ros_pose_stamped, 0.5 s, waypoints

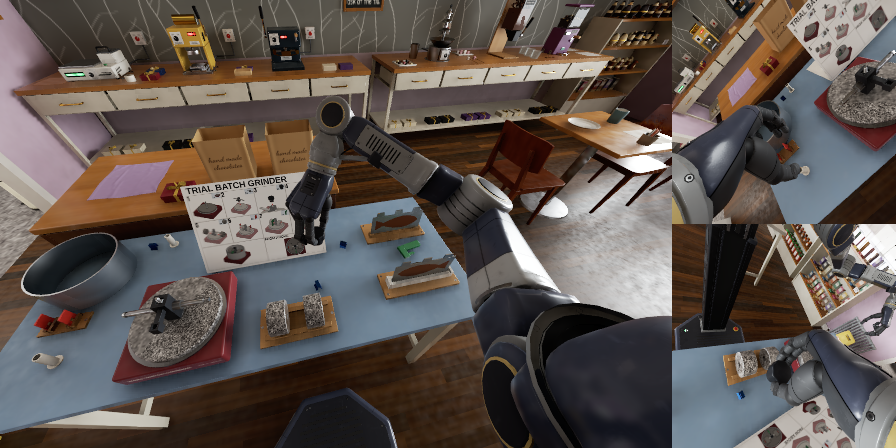R 445 -43 306, 0 -1 -100, -72 69 -1, 30, tips 15 23 124, 24 68 125, 7 69 125, -10 43 56, -22 42 51. L 372 601 285, -2 -1 -100, -97 25 2, 52, tips 15 -14 125, 24 -80 125, 6 -80 125, -10 -40 66, -22 -39 60. Base. Camera 111 -15 691, 67 -15 -73, -21 -98 0
right_pose: {position: {x: 0.4450, y: -0.0433, z: 0.3062}, orientation: {x: 0.393, y: -0.919, z: 0.003, w: 0.000}}
right_gripper: {position: 0.0304}
right_thumb: {thumb_x: 0.0152, thumb_y: 0.0233, thumb_z: 0.1242}
right_index: {index_x: 0.0243, index_y: 0.0685, index_z: 0.1252}
right_middle: {middle_x: 0.0071, middle_y: 0.0689, middle_z: 0.1255}
right_ring: {ring_x: -0.0100, ring_y: 0.0435, ring_z: 0.0556}
right_little: {little_x: -0.0219, little_y: 0.0417, little_z: 0.0505}
left_pose: {position: {x: 0.3719, y: 0.6007, z: 0.2850}, orientation: {x: 0.613, y: -0.790, z: -0.002, w: 0.011}}
left_gripper: {position: 0.0517}
left_thumb: {thumb_x: 0.0154, thumb_y: -0.0136, thumb_z: 0.1245}
left_index: {index_x: 0.0236, index_y: -0.0802, index_z: 0.1251}
left_middle: {middle_x: 0.0063, middle_y: -0.0804, middle_z: 0.1254}
left_ring: {ring_x: -0.0105, ring_y: -0.0401, ring_z: 0.0661}
left_little: {little_x: -0.0216, little_y: -0.0389, little_z: 0.0602}
base: {forward: 0.0000, left: 0.0000, turn_left: 0.000}

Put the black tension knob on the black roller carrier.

right_pose: {position: {x: 0.4252, y: -0.0236, z: 0.3012}, orientation: {x: 0.560, y: -0.828, z: 0.003, w: 0.000}}
right_gripper: {position: 0.0159}
right_thumb: {thumb_x: 0.0192, thumb_y: 0.0573, thumb_z: 0.1122}
right_index: {index_x: 0.0215, index_y: 0.0525, index_z: 0.1202}
right_middle: {middle_x: 0.0057, middle_y: 0.0515, middle_z: 0.1185}
right_ring: {ring_x: -0.0104, ring_y: 0.0429, ring_z: 0.0556}
right_little: {little_x: -0.0213, little_y: 0.0412, little_z: 0.0509}
left_pose: {position: {x: 0.3719, y: 0.6009, z: 0.2849}, orientation: {x: 0.613, y: -0.790, z: -0.002, w: 0.011}}
left_gripper: {position: 0.0516}
left_thumb: {thumb_x: 0.0154, thumb_y: -0.0137, thumb_z: 0.1245}
left_index: {index_x: 0.0235, index_y: -0.0800, index_z: 0.1251}
left_middle: {middle_x: 0.0065, middle_y: -0.0807, middle_z: 0.1253}
left_ring: {ring_x: -0.0105, ring_y: -0.0402, ring_z: 0.0660}
left_little: {little_x: -0.0211, little_y: -0.0382, little_z: 0.0597}
base: {forward: 0.0000, left: -0.0001, turn_left: 0.000}
